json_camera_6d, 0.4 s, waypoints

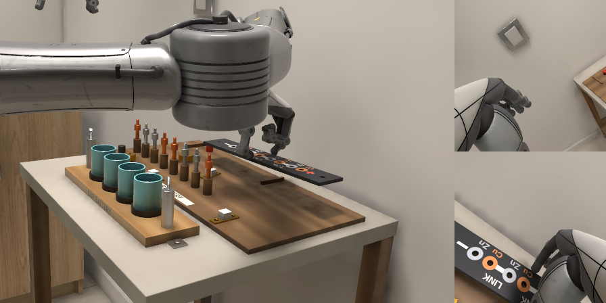R 67 7 984, -7 96 29, 81 -11 58, 30, tips 14 18 124, 17 81 124, 7 47 75, -11 44 66. L -366 -334 1184, -7 96 28, -81 11 -58, 104, tips 9 10 133, 25 -112 135, 6 -113 135, -11 -113 131. Base. Camera 343, 7 -96 -28
{"right": {"position": [0.067, 0.007, 0.984], "rotation": [-0.582, -0.271, 0.766, 0.810, -0.112, 0.576], "gripper": 0.030, "thumb": [0.014, 0.018, 0.124], "index": [0.017, 0.081, 0.124], "middle": [0.007, 0.047, 0.075], "ring": [-0.011, 0.044, 0.066]}, "left": {"position": [-0.366, -0.334, 1.184], "rotation": [0.587, 0.265, -0.765, -0.807, 0.112, -0.580], "gripper": 0.104, "thumb": [0.009, 0.010, 0.133], "index": [0.025, -0.112, 0.135], "middle": [0.006, -0.113, 0.135], "ring": [-0.011, -0.113, 0.131]}, "base": [0.000, 0.000, 0.000]}

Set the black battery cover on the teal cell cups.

{"right": {"position": [0.070, -0.042, 0.969], "rotation": [-0.581, -0.262, 0.770, 0.811, -0.109, 0.575], "gripper": 0.015, "thumb": [0.014, 0.031, 0.121], "index": [0.018, 0.068, 0.120], "middle": [0.007, 0.047, 0.073], "ring": [-0.011, 0.044, 0.065]}, "left": {"position": [-0.366, -0.334, 1.184], "rotation": [0.587, 0.265, -0.765, -0.807, 0.112, -0.580], "gripper": 0.104, "thumb": [0.009, 0.010, 0.133], "index": [0.025, -0.112, 0.135], "middle": [0.006, -0.113, 0.135], "ring": [-0.011, -0.113, 0.131]}, "base": [0.000, 0.000, 0.000]}
